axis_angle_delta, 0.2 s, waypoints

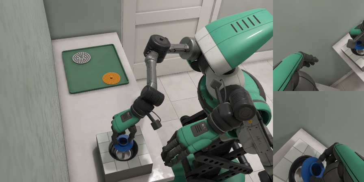R 541 196 128, 0 0 -100, 100 10 0, 19, tips 15 23 124, 15 69 126, 7 45 62, -10 42 56, -22 41 51. L 400 397 326, 0 0 -100, -100 0 0, 96, tips 15 12 123, 21 -106 124, 4 -106 125, -13 -107 122, -28 -104 102. Base. Camera 648 807 1014, -16 -69 -71, -98 19 4

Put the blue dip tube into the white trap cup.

right position: -0.1 -0.1 -3.7; gripper: 0.5; thumb: 0.1 1.5 -0.3; index: 0.2 -1.5 -0.3; middle: 0.0 0.0 0.0; ring: 0.0 -0.1 0.1; little: 0.1 -0.1 0.1
left position: 0.1 0.0 0.0
base: 0.0 0.1 0.0
